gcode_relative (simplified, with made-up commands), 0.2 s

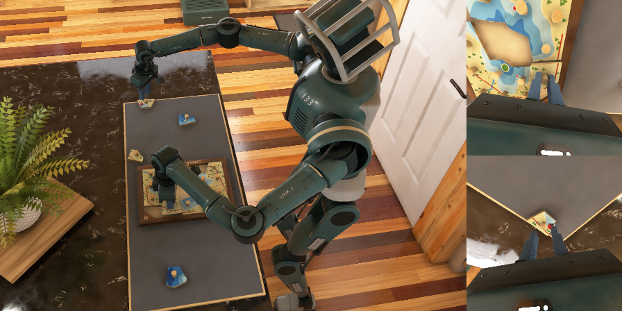R 660 -289 66, 12 -7 -99, 48 87 0, 27. L 523 204 55, 0 0 -100, 0 100 0, 13. Base. Camera 363 1033 1236, -2 -66 -75, -100 1 2

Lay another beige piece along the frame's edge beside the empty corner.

T1 G91 G1 X-0.1 Y0.3 Z-13.7 A0.1 B-0.5 C-0.1 S27.4
T2 G91 G1 X0.1 Y-0.9 Z-6.0 A0.0 B0.0 C0.0 S0.2
